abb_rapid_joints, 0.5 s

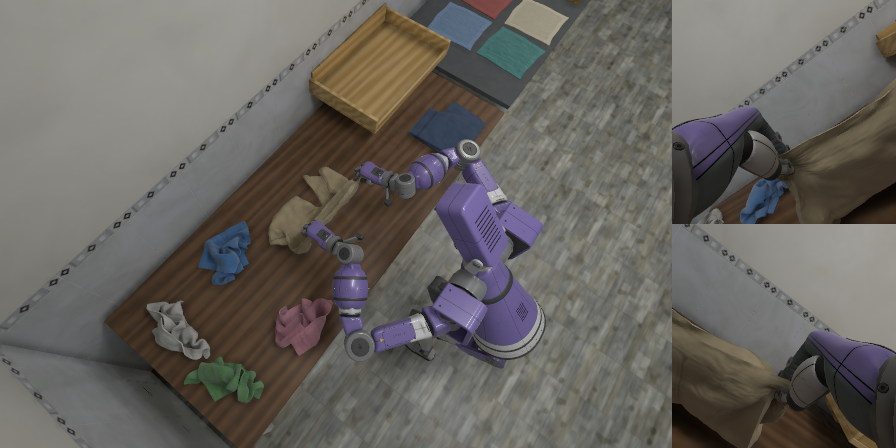R joints 128 35 -84 111 -149 79 -103, 639 -59 222, 50 1 -87, 86 3 50, 0, tips 13 35 124, 21 48 125, 5 48 125, -12 47 122. L joints 112 60 -64 114 38 -63 56, 641 228 222, 51 -1 -86, -86 3 -51, 0, tips 16 -38 125, 22 -51 126, 4 -49 126, -12 -47 122. Torso joints 314. Base. Camera 235 647 1583, 24 -33 -91, -79 -61 2
T_ROB_R: MoveAbsJ [128.1,35.3,-84.1,111.1,-148.7,78.6,-102.6], vmax, fine, tool0;
T_ROB_R: g_MoveTo 0.0;
T_ROB_R: Set_thumb [13.1,35.5,123.6];
T_ROB_R: Set_index [20.9,48.2,125.0];
T_ROB_R: Set_middle [5.5,48.2,124.9];
T_ROB_R: Set_ring [-12.4,47.3,122.0];
T_ROB_L: MoveAbsJ [112.1,60.3,-64.3,114.0,37.7,-63.2,56.0], vmax, fine, tool0;
T_ROB_L: g_MoveTo 0.0;
T_ROB_L: Set_thumb [15.6,-38.1,125.3];
T_ROB_L: Set_index [22.1,-50.6,125.8];
T_ROB_L: Set_middle [3.8,-48.5,126.3];
T_ROB_L: Set_ring [-12.4,-47.1,121.8];
Set_torso [314.1];
Set_base [0.0,0.0,0.0];

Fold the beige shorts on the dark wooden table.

T_ROB_R: MoveAbsJ [123.5,40.0,-87.0,124.8,-144.7,83.0,-98.3], vmax, fine, tool0;
T_ROB_R: Set_thumb [18.8,64.8,110.5];
T_ROB_R: Set_index [18.8,29.2,116.0];
T_ROB_R: Set_middle [5.3,39.4,120.4];
T_ROB_R: Set_ring [-12.4,47.2,121.9];
T_ROB_L: MoveAbsJ [104.8,69.9,-65.6,126.8,42.9,-63.9,57.4], vmax, fine, tool0;
T_ROB_L: Set_thumb [18.9,-72.8,107.8];
T_ROB_L: Set_index [19.1,-30.0,115.8];
T_ROB_L: Set_middle [5.0,-37.9,120.5];
T_ROB_L: Set_ring [-12.4,-47.7,121.8];
Set_base [-0.1,0.0,0.0];
